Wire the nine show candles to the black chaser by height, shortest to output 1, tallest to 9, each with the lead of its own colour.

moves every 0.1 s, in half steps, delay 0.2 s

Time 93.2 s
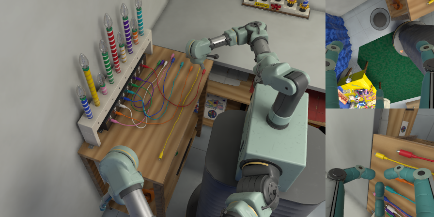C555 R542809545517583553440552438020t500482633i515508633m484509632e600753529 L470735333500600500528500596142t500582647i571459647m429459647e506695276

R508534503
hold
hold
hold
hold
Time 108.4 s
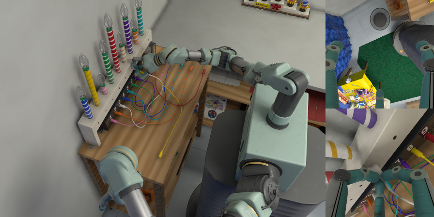C555 R462792515427564525561577480009t500488631i512507632m490506632e569779515 L469736333500600500528500596142t500582647i571459647m429459647e506695276

R564464519503538488500t500497500i503502500m497502500
R571472540503548483500t500492500i507504500m493504500
R574484559502554482500t500498500i503502500m497502500e491482506
R574498575502554482500t500491500i509505500m491505500
R570510584499554483500t500498500i502501500m498501500
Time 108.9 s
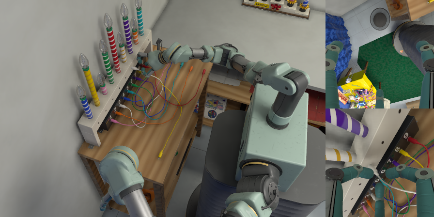C555 R471787517436567536561574471027t500478633i518511633m482511632e570775517 L470735333500600500528500596142t500582647i571459647m429459647e506695276

R566522591498552485500t500492501i509505503m491505503
R561532595496550483500t500497501i502501500m498501500
R555540596495548485500t500494503i508505506m492505506
R552548594495548485500t500495504
R545558590492550486500t500488512i511507512m489506512
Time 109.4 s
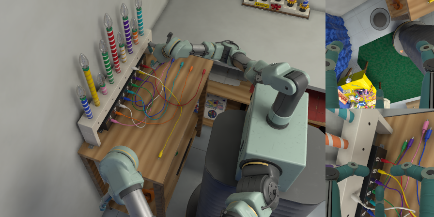C555 R485789534460574554555567450046t500469634i527515634m473516634e572773519 L470735333500600500528500596142t500582647i571459647m429459647e506695276

R540566587492552486500t500495505i503501502m497501502
R532574577490552486500t500492507i506503506m494503506
R526578564491550487500i503502503
R517570544492540490500m496503504
R510556525495528492500
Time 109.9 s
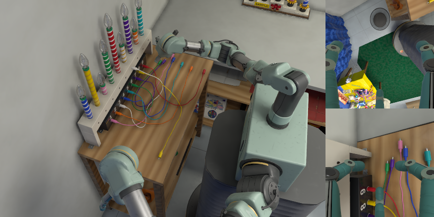C555 R494800552487579559541559430065t500460643i535520643m465520642e570773518 L470735333500600500528500596142t500582647i571459647m429459647e506695276

R506532513t500498501
R504518505
R503508502500502500500
hold
R501502498
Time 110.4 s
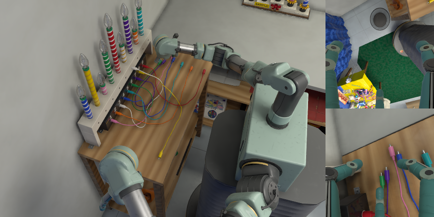C555 R497810558502582557530554421075t500454647i539523647m461523646e564774515 L470735333500600500528500596142t500582647i571459647m429459647e506695276

hold
hold
R493504503
R489510507
R482516510
R481522512
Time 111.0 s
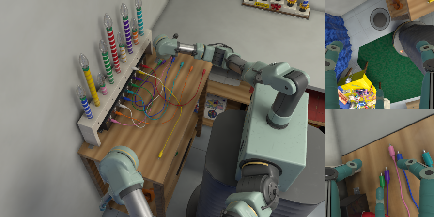C555 R496810558502582557529554421076t500454647i539523647m461523646e564775515 L470735333500600500528500596142t500582647i571459647m429459647e506695276

R482528510
R486532508
R491530504
R497524501
R507514497
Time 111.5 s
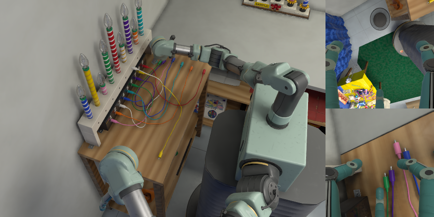C555 R492815560502582557529554421075t500454647i539523647m461523646e560775513 L470735333500600500528500596142t500582647i571459647m429459647e506695276

R516508493
R525504490
R532502487
R532502487
R525498490t500504498i497498498
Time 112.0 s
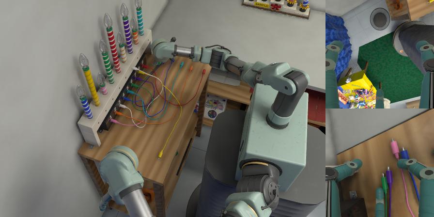C555 R494817559502582557529554421076t500454647i539523647m461523646e562776513 L470735333500600500528500596142t500582647i571459647m429459647e506695276

R516484493499502502500t500504499i495497499m505497499
R507470493497502505500t500509499i490494499m511494499e503498502
R501460491498504506500t500512498i485491497m517490496
R497460489497504508500t500513497i485491495m516491495
R494466487497504508500t500497497i504502497m496502497
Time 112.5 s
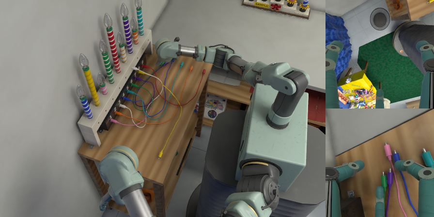C555 R498815557501582557528554421061t500460646i533519645m467519646e566776515 L470735333500600500528500596142t500582647i571459647m429459647e506695276

R491474485497504508500t500497494i502501489m498501489
R490482482498504506500t500501490i502501491m498501491
R489490479500504507500t500508491i496498492m504498492
R491496477500502507500t500507494i493496497m507496497
R489502476497502508500t500504498i490494499m510494499
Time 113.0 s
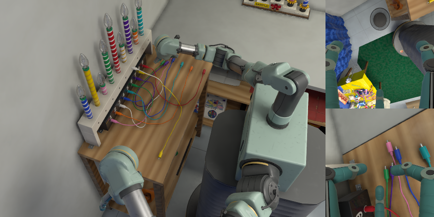C555 R496809555499583556523554419046t500467636i526515634m474515634e565776515 L470735333500600500528500596142t500582647i571459647m429459647e506695276

R489508476497502508500t500503499i494496500m506496500
R488514478497504508500t500505500i496498500m504497500
R489518479497504508500t500507500i497498500m503498500
R490522482497504508500t500505500
R492524483497504508500t500504500i498499500
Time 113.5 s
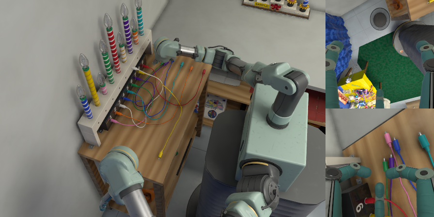C555 R493810551496583555519555418027t500475633i517510633m482510633e565777513 L470735333500600500528500596142t500582647i571459647m429459647e506695276

R493528484497504508500m501500500
R496530488500504507500t500503498i495497497m505497497
R496530491500502507500t500503500i499500500m501500500
R499522494t500503498i497498498m503498498
Rt500501500i502501501m498501501
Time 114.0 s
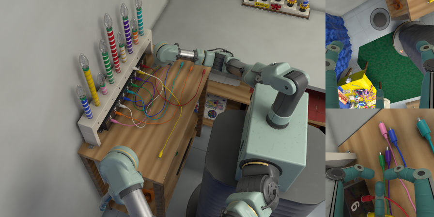C555 R492815548493584554514554417017t500481632i513508631m486508632e565780512 L470735333500600500528500596142t500582647i571459647m429459647e506695276

R501506498499500502500i502501501m498501501
Rt500499501
hold
hold
R501502506500514500500
R501502510500528500500
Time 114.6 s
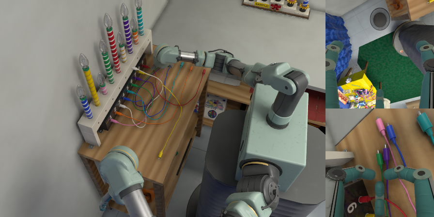C555 R491817547491584554513554417019t500482632i515508632m485508632e565781511 L470735333500600500528500596142t500582647i571459647m429459647e506695276

R499504513500538500500
R499506513500542500500
R499508516500544500500
R499510516500546500500
R501512517500546500500
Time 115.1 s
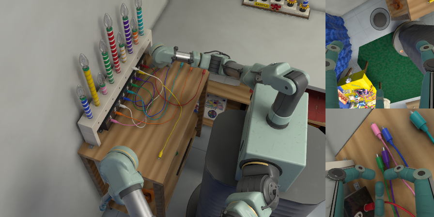C555 R491818549502584554497554416019t500482632i515508632m485508632e560781509 L470735333500600500528500596142t500582647i571459647m429459647e506695276

R499514516500546500500
R499516516502544501500
R499520516500544500500
R502526515502542501500
R504534509500540500500
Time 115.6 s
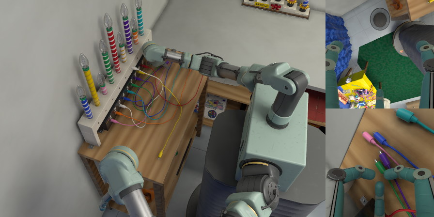C555 R491820553518584551472554421019t500482632i515508632m485508632e549779504 L470735333500600500528500596142t500582647i571459647m429459647e506695276

R507530504500528500500
R510522499t500504500i497498500m504498500
R509512496t500505500i496498500
R509512496t500505500i497499501m504498500
Rt500499500i501502501m504498500
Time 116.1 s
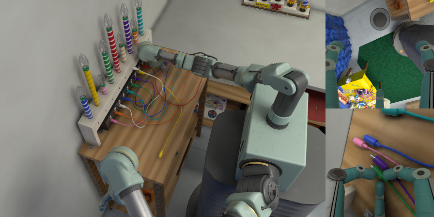C555 R492824554528584546456554428015t500484632i513507631m486508633e540774500 L470735333500600500528500596142t500582647i571459647m429459647e506695276

R504512500500500500500t500499501i501501501m501500500
Rt500502499i497499499m505497497
Rt500503499i496499498m505497496
hold
hold
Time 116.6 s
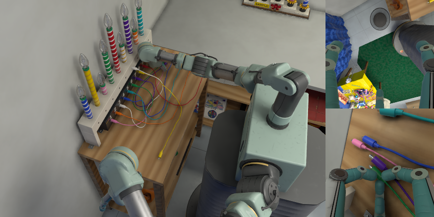C555 R492825554529584546455554429011t500486631i512506631m489506633e540775500 L470736333500600500528500596142t500582647i571459647m429459647e506695276

R506506502i496499499m504498497
R507494500500498500500
R511478497500494500500
R517456487503480499500
R525432475504462498500t500502500i496498498m505498497
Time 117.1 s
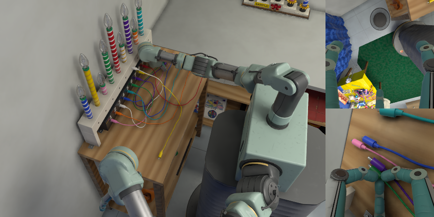C555 R492824554529584546456554429007t500488630i510505631m490505632e541775500 L470736333500600500528500596142t500582647i571459647m429459647e506695276

R530418455507448497500t500503499i495498497m505498497
R535406437507440497500m506497497
R523410429507442500500t500503499i494497496m507497496e532580454
R519430436507454500500t500503499i493496496m508496495e488588407
R515452446506466499500t500503499i492496495m508497494e466576393
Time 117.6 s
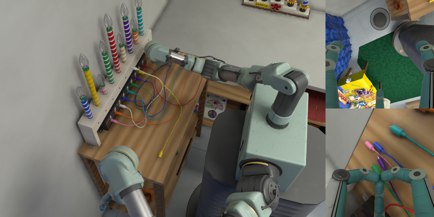C555 R496811547515582554477557421004t500491630i510505631m491504631e552783502 L470735333500600500528500596142t500582647i571459647m429459647e506695276

R514468452502476497500t500503499i491496494m509497494e461558400
R512474455502480497500t500504498i490496493m510496493e463538415
R506476457502480497500m511496493e466528427
R504474455504480498500e470522431
R496466431506470499500i489496493e462522414
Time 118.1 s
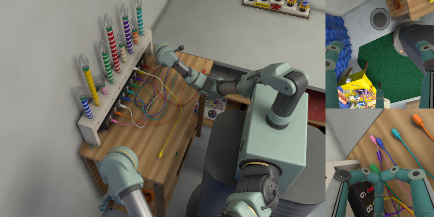C555 R498801537503581559495559419002t500492629i509504632m491503632e549797486 L470736333500600500528500596142t500582647i571459647m429459647e506695276

R484454398504456500500t500504499e451520386
R468448367506446502500e447516367
R456448349506440502500e446508364
R440456347506438502500t500504498i489495492m512495492e455500372
R428466348506434502500e464496381
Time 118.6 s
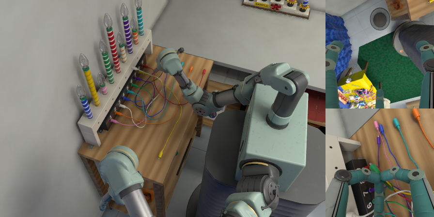C555 R494793520487579560516561423002t500493630i509504632m491503633e541802468 L470735333500600500528500596142t500582647i571459647m429459647e506695276

R414476356508432503500e475494397
R403486365507428504500e486498428
R399500387508426505500
R397510409506424506500
R402522441506426506500
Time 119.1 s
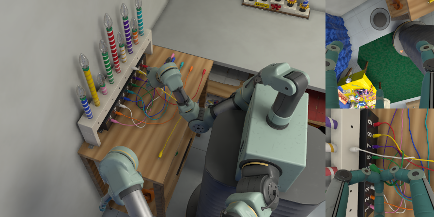C555 R478787491461576552546565440002t500493630i509504633m492503633e535802445 L470736333500600500528500596142t500582647i571459647m429459647e506695276

R411528468503428507500
R425530491503442507500
R442526506501460506500
R460518510500478504500
hold
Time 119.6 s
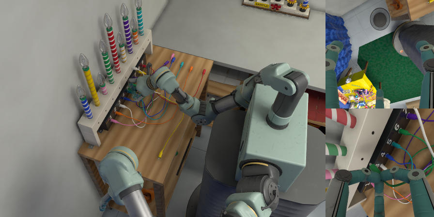C555 R459791481439572531565569468002t500493630i509504633m492503633e539803456 L470736333500600500528500596142t500582647i571459647m429459647e506695276

R492506505
hold
hold
hold
hold
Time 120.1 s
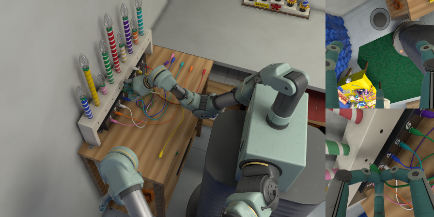C555 R455793482436572527566570473002t500493630i509504633m492503633e540802464 L470736333500600500528500596142t500582647i571459647m429459647e506695276

hold
hold
hold
hold
R495502504502494504500
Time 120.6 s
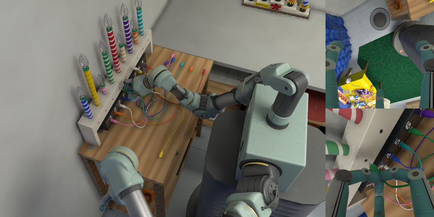C555 R455793482436572527566570472002t500493630i509504633m492503633e540803464 L470736333500600500528500596142t500582647i571459647m429459647e506695276

R489502507504490509500
R485502509
R482502510
R479500511
R475500513
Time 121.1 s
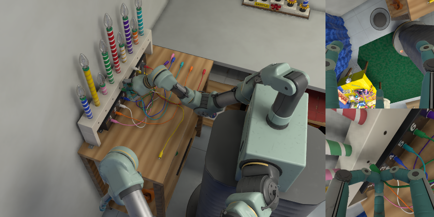C555 R453793483432569525565572476002t500493630i509504633m492503633e542803467 L470735333500600500528500596142t500582647i571459647m429459647e506695276

R475498513
R474500515
R475500513
hold
hold
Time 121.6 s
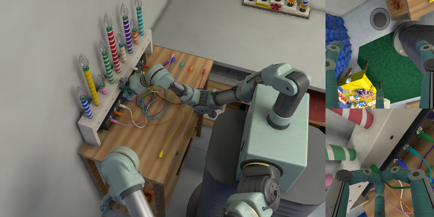C555 R449792484432569525565573477002t500494629i509506632m492505633e541801469 L470735333500600500528500596142t500582647i571459647m429459647e506695276

Rt500503499i488492492
hold
Rt500502499
R490504508
R497504505t500498501i492494495m508494494e496500495
R503502502500500500500t500492503i500498499m500498498
R507500500t500488504i505502501m494502500
R511496497t500487504i506503501m493503501
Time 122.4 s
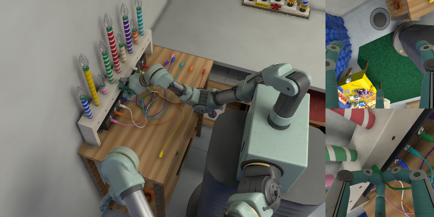C555 R449792484432569525565573477002t500496629i509507632m491507632e540800470 L470735333500600500528500596142t500582647i571459647m429459647e506695276

R527488495498506499500t500489504i506503501m493503501
R544478497499514497500t500496501m497502500
R562470506498536496500t500500501i501500500m499500500
R573472523497558493500t500501500
R581480544495574492500
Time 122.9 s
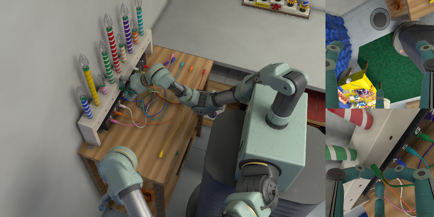C555 R452791484433569526564572475020t500481633i515509633m484509633e540801467 L469736333500600500528500596142t500582647i571459647m429459647e506695276

R584490565494582491500
R587504588494586491500
R588514605493588493500
R587526621493588493500
R584536629492588495500
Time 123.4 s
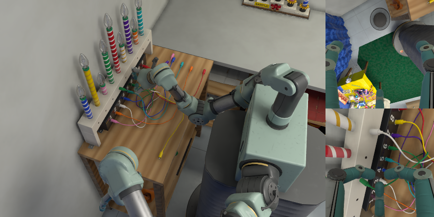C555 R467787493453573549550568447020t500482633i515509632m484509633e535801454 L470736333500600500528500596142t500582647i571459647m429459647e506695276

R579546637490586496500
R572552640489586498500
R566560639491586499500
R560566634491586499500
R550570626490584501500
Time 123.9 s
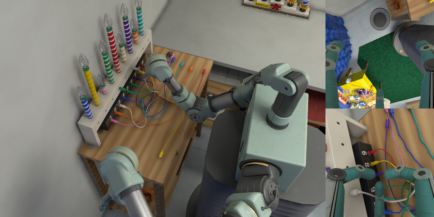C555 R483794518489578562514563423020t500482633i515509632m484509633e533798459 L470736333500600500528500596142t500582647i571459647m429459647e506695276

R544574615491584504500
R531576597491582504500
R522574578492578505500
R511564554495562504500
R505552534496544502500
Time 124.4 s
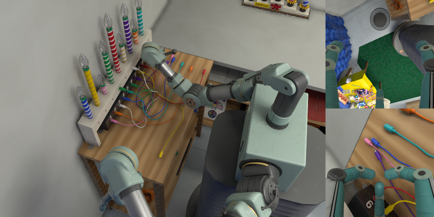C555 R493807542523582553468557424020t500482633i515509632m484509633e530789472 L470735333500600500528500596142t500582647i571459647m429459647e506695276

R504534517
R503518507499512502500
hold
hold
hold
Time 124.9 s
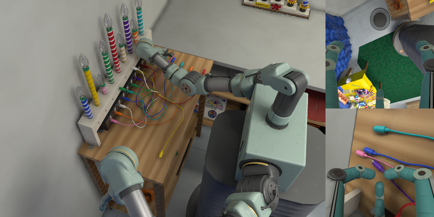C555 R495817549536584542446555436020t500482633i515509632m484509633e527780480 L470735333500600500528500596142t500582647i571459647m429459647e506695276

hold
R510518514500502500500
R517536525500504500500
R520550529
R515552521t500504500i496498500m504498500
R510540511t500505500
